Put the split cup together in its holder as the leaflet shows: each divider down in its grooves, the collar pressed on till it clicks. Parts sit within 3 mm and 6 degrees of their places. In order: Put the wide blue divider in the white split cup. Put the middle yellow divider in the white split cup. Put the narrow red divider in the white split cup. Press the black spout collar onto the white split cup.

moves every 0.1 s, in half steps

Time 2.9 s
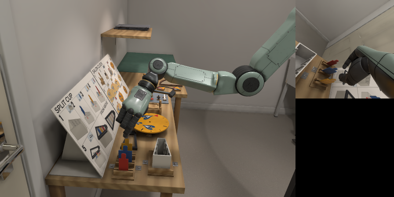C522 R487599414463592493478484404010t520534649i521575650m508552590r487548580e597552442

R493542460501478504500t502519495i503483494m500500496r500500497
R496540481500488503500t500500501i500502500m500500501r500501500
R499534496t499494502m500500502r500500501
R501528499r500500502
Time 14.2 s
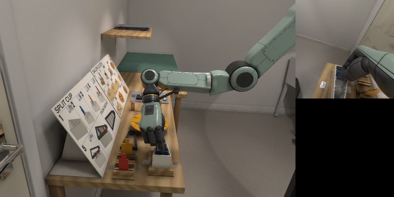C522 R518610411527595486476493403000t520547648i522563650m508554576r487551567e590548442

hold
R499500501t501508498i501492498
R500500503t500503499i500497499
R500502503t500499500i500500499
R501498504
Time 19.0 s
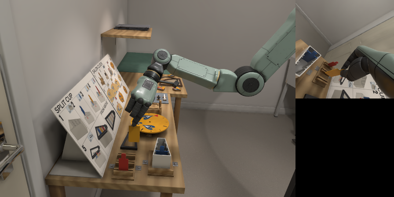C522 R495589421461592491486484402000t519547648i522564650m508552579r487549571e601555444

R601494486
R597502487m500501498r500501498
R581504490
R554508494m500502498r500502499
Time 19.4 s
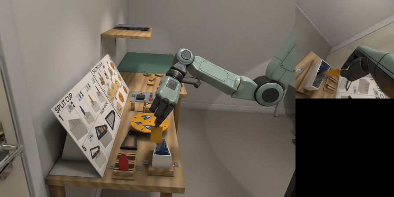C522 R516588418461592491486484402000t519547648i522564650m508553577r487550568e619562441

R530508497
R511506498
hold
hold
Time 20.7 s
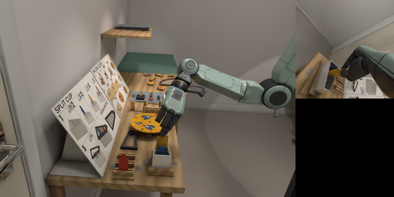C522 R520597417462592491485484402000t519547648i522564650m508554576r487552567e625564440

R500558500
R501546501
R501528501
R501512499
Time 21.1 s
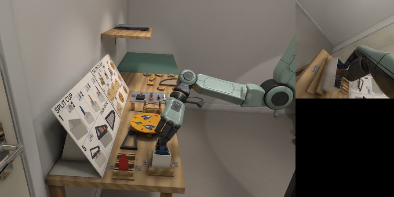C522 R520609418461592491485484402000t519547648i522564650m508554576r487552567e626564440

R501504499
hold
hold
R500500503t501505499i501496499
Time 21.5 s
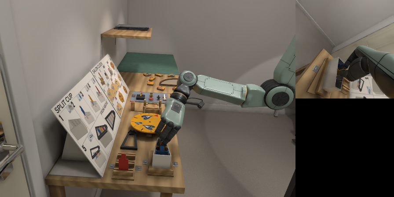C522 R520609417461592491485484402000t519547648i522564650m508554576r487552567e627564440

Rt501500500i500499500
R500500503t500499500i500501500
R500496503t500499500
R500480503t500499500
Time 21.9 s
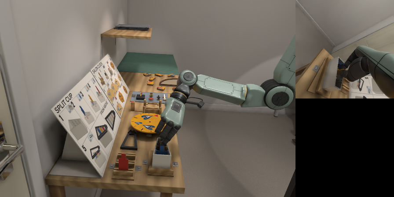C522 R520609418461592491485484402000t519546648i522566650m508554576r487552567e627564440

R494462500t500498500i500501500
R478450488t500495500i499505499m500500501r500500501
R456450476t500494500i499508499m500500502r500498505
R431470463t500496500i499506500m500498508r500497508
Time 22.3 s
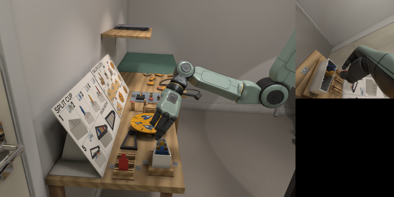C522 R513599415461592491485484402003t519541648i521572649m508554577r487551571e621563440

R413492453m500499505r500497508
R406500448499500499500m500499508r500499506
R409500448m500500506r500500504
R418510453m500500506
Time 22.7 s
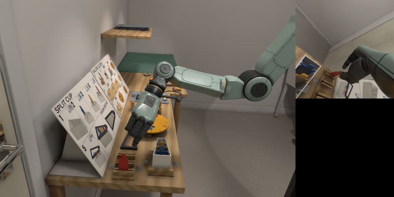C522 R493599403463592491485484402004t519540648i521573650m508552587r487549578e602556438

R432524462r500500502
R458538479m499500502
R485546492
R500542500
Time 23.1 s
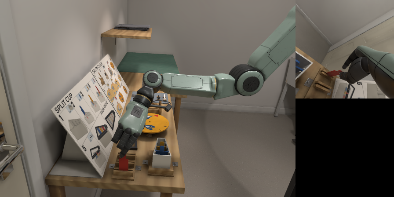C522 R485607399462592491485484402004t519540648i521573650m508552589r487549580e592550436

R501528501
R501516501
hold
hold
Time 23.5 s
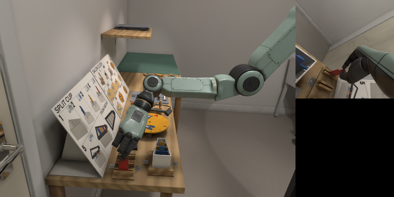C522 R485610399462592491485484402004t519540648i521573650m507552589r487549580e592550436

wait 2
Rt500503500i500497500
Rt500504500i500495500
Rt500504500
Rt500504500i500495500
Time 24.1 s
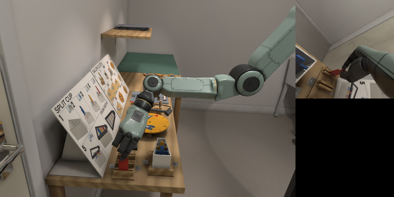C522 R485610399462592491485484402000t519543648i521569650m507552589r487549580e592550436

Rt500504500i500495500
Rt500504500i500495500
Rt500504500i500495500
Rt501502500i501497499
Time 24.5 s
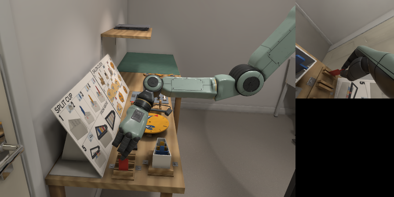C522 R485610399462592491485484402000t519546649i522566651m507552589r487549580e592550436

Rt501505498i501493497m501500498r500500498
Rt502510496i502491496m501500496r500500496
R500490500t501512496i501493497
R500468500i501495497m500500496r500500496
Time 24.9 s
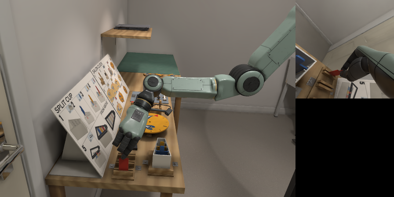C522 R486610399462592491485484402000t519545649i523561650m508552586r487549577e593550436

R500448500t501511496m500500496r500500497
R500434500m500500496r500500497
R506424503m500500496r500500497
R512414510
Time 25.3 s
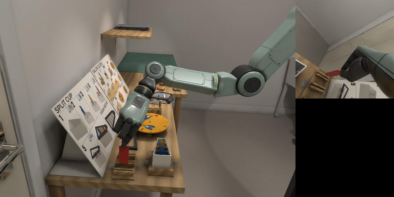C522 R486595399461592491485484402000t519544649i523561650m508552581r487549573e594551436

R533426524i501496498m500500496r500501497
R558452542
R574478554t502512497i501496498m500501497r500501497
R580494560
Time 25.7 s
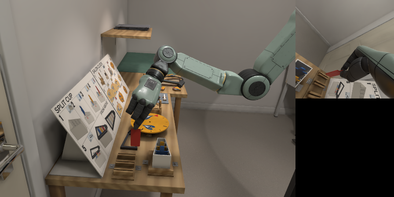C522 R497584408461592491485484402000t519544649i523561650m508553577r487550569e602556439

R580500560i500496498m500501499r500501498
R580502560
R574508554
R563516545
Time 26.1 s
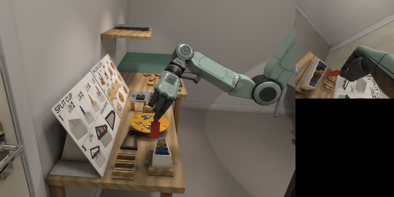C522 R512583419461592491485484403000t519544649i523561650m508554576r487551568e617561442

R541522530
R518526513
R503522503
hold
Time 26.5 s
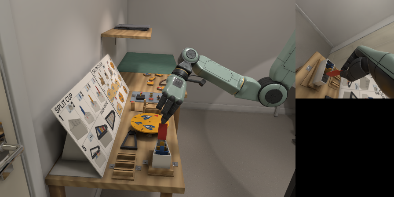C522 R520588424461592491485484402000t519544649i523561650m508554576r487551568e622563443

hold
hold
hold
hold
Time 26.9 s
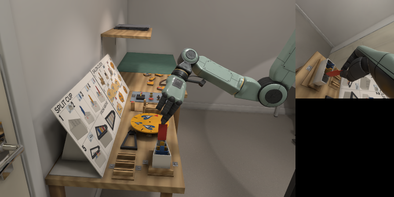C522 R520589424462592491485484402000t519544649i523561650m508554576r487551568e622563443

R499506496503502500500
R500512494506506500500
R502516496
R501518499
